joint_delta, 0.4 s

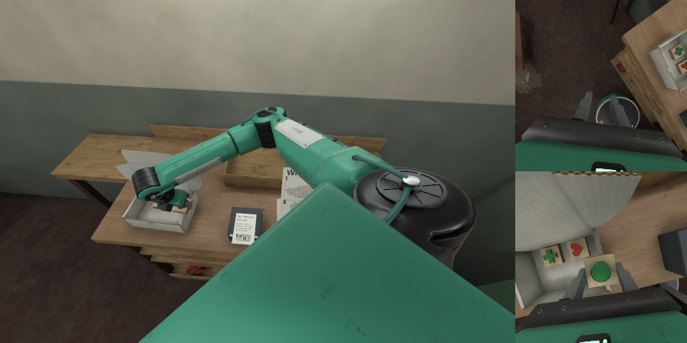R joints 70 22 -94 96 -121 90 -51, 566 -77 120, 15 -21 -97, -79 -61 1, 55. L joints 93 71 -96 125 79 -80 54, 503 335 301, 21 0 -98, -2 -100 0, 34. Torso joints 810. Base. Head -41 50. Camera 114 -49 746, 48 -42 -77, -66 -75 0

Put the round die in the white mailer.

R512333509238521454379493 L500500500501500500500500 B500500500 E501500
